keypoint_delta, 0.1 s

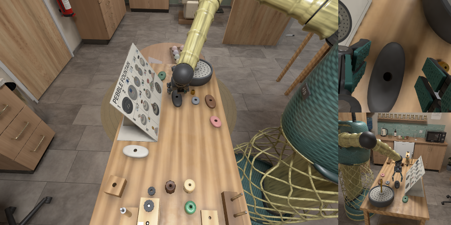R 53 586 645, -4 84 54, 100 -1 8, 75. Base. Camera 1458, 1 78 63, 100 -1 0

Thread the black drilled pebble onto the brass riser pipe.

R500531501504500499494500499 B500500500
